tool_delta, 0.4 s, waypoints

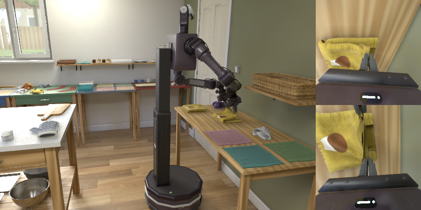R 655 577 1884, 30 92 24, 93 -34 15, 3. L 626 577 2020, 37 93 -9, 91 -34 26, 4. Base. Camera 676, 0 27 96, 100 0 0

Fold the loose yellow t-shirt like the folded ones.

R495513521495500500502 L504513521496500500502 B500500500
